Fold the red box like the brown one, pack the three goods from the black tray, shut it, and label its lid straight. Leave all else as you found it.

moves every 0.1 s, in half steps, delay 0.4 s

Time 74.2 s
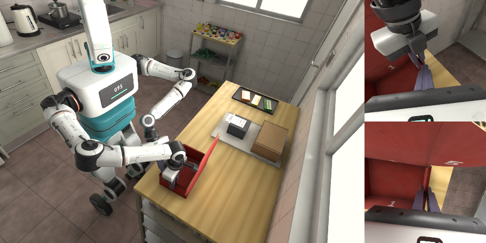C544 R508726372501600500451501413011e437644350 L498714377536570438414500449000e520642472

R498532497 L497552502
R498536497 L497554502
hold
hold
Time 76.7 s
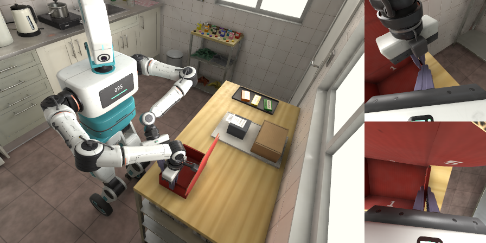C544 R507726372500600500451500413008e437643350 L498711377536571439414500450000e520640473

R500504500 L502524499
R501506502 L498526501
R501510502 L498534501
R501514502 L497542502
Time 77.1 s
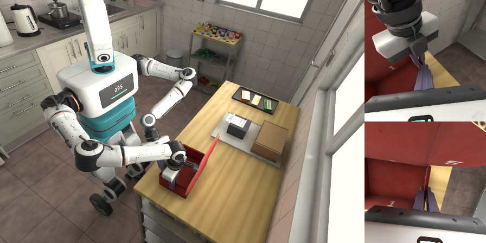C544 R507726371500600499451500413008e437643350 L499713376536571439414500450000e520641472

R501518502 L495548503
R501522502 L493554504508500504500
R501526502 L494554502
R501528502
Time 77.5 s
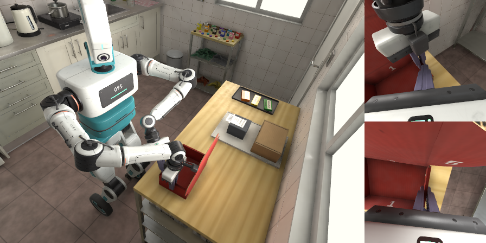C544 R507726371500600499451500413008e437644350 L500714376537568437414500449000e520643472

R501530502 L491554501
hold
hold
hold
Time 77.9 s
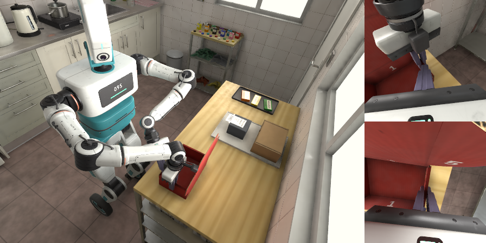C544 R507726371500600500451500413008e437644351 L500715376539567437414501448000e520644472

hold
hold
hold
hold
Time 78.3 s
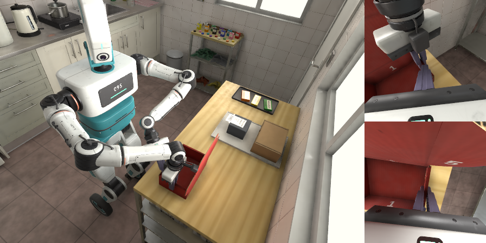C544 R507726371500600500451500413008e437644351 L500715376539566436415501448000e520645472

R501530502 L491554501
R501532502 L491556501
R501536502 L491558501
R501538502 L491560501
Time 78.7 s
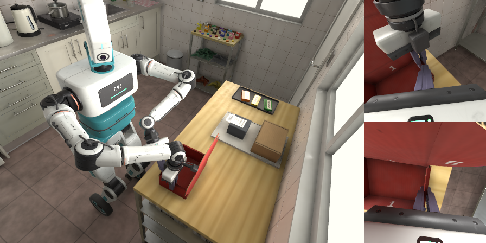C544 R507726371500600500451500413008e437644351 L500715376539566436415501448000e520645472

R501542502
R501544502 L491560501
hold
hold
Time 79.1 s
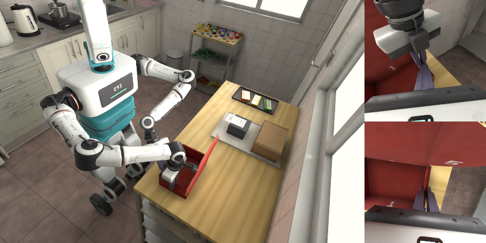C544 R507726371500600500451500413008e437644351 L500715376539566436415501448000e520645472

hold
L493554500
L493542500
R501540502 L493522500
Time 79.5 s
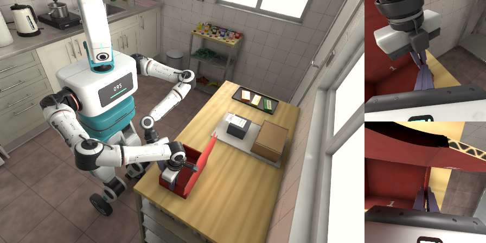C544 R507726371500600500451500413008e437644351 L500715376540566436415501448000e520645472

R501536502 L494500502510502508500
R500528500 L497482517507494510500
R500518500e500500500 L498468540506482513500
R500508500e502492503 L492466575505466518500e510470522
